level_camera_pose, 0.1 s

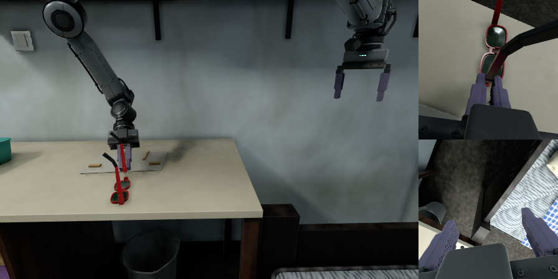R 432 62 629, 0 100 0, 70 0 -71, 94. L -274 276 627, 19 71 -68, -96 0 -26, 11. Base. Camera 323, 0 29 96, 100 1 0
R608515407500600500570500429094 L431569407519571432404500474011 B500500500

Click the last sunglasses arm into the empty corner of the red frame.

L431571407519571432404500474000
